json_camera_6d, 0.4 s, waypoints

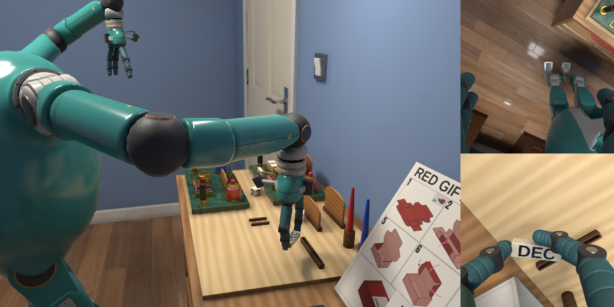R 129 177 821, 2 95 32, 34 -30 89, 36, tips 0 -35 145, 12 4 145, -12 33 147. L -389 -287 1328, 3 95 30, 62 22 -75, 126, tips 0 75 145, 12 -74 147, -12 -74 147. Base. Camera 507, -3 -95 -31
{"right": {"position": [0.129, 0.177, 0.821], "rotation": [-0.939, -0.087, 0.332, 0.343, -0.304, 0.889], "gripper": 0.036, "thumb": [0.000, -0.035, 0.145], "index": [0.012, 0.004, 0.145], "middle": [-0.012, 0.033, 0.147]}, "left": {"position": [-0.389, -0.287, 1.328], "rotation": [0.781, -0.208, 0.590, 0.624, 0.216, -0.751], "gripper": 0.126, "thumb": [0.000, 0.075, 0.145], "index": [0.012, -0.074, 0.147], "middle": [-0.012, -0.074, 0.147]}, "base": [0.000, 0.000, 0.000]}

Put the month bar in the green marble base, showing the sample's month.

{"right": {"position": [0.118, 0.170, 0.822], "rotation": [-0.476, -0.273, 0.836, 0.879, -0.168, 0.446], "gripper": 0.021, "thumb": [0.000, -0.031, 0.145], "index": [0.012, 0.003, 0.145], "middle": [-0.012, 0.026, 0.146]}, "left": {"position": [-0.389, -0.287, 1.328], "rotation": [0.781, -0.207, 0.590, 0.624, 0.216, -0.751], "gripper": 0.126, "thumb": [0.000, 0.075, 0.145], "index": [0.012, -0.074, 0.147], "middle": [-0.012, -0.074, 0.147]}, "base": [0.000, 0.000, 0.000]}
